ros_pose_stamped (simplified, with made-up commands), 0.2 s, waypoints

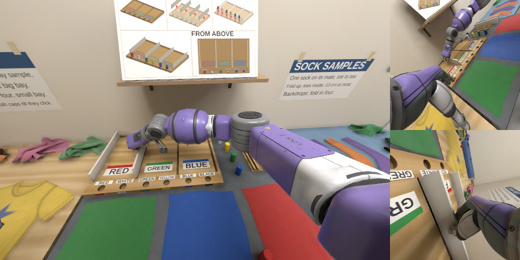R 691 -28 71, 60 -13 -79, 19 98 -1, 2, tips 17 38 124, 22 55 125, 5 54 125, -11 48 120. L 400 300 202, 0 0 -100, -64 77 0, 96, tips 15 12 123, 21 -106 124, 4 -106 125, -13 -107 122. Base. Head -28 36. Camera 174 -41 494, 71 -38 -59, -47 -88 0
right_pose: {position: {x: 0.6912, y: -0.0279, z: 0.0707}, orientation: {x: 0.090, y: 0.941, z: -0.036, w: 0.324}}
right_gripper: {position: 0.0017}
right_thumb: {thumb_x: 0.0170, thumb_y: 0.0378, thumb_z: 0.1238}
right_index: {index_x: 0.0223, index_y: 0.0555, index_z: 0.1250}
right_middle: {middle_x: 0.0052, middle_y: 0.0536, middle_z: 0.1253}
right_ring: {ring_x: -0.0113, ring_y: 0.0478, ring_z: 0.1203}
left_pose: {position: {x: 0.4000, y: 0.3001, z: 0.2025}, orientation: {x: -0.341, y: 0.940, z: -0.001, w: 0.001}}
left_gripper: {position: 0.0960}
left_thumb: {thumb_x: 0.0150, thumb_y: 0.0120, thumb_z: 0.1231}
left_index: {index_x: 0.0211, index_y: -0.1057, index_z: 0.1242}
left_middle: {middle_x: 0.0040, middle_y: -0.1062, middle_z: 0.1253}
left_ring: {ring_x: -0.0125, ring_y: -0.1069, ring_z: 0.1215}
base: {forward: 0.0000, left: 0.0000, turn_left: 0.000}
head: {pan: -0.487, tilt: 0.630}

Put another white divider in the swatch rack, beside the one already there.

right_pose: {position: {x: 0.6912, y: -0.0281, z: 0.0687}, orientation: {x: 0.099, y: 0.940, z: -0.039, w: 0.324}}
right_gripper: {position: 0.0000}
right_thumb: {thumb_x: 0.0106, thumb_y: 0.0671, thumb_z: 0.1092}
right_index: {index_x: 0.0197, index_y: 0.0366, index_z: 0.1157}
right_middle: {middle_x: 0.0049, middle_y: 0.0441, middle_z: 0.1201}
right_ring: {ring_x: -0.0104, ring_y: 0.0408, ring_z: 0.1163}
left_pose: {position: {x: 0.3998, y: 0.3001, z: 0.2023}, orientation: {x: -0.341, y: 0.940, z: -0.001, w: 0.001}}
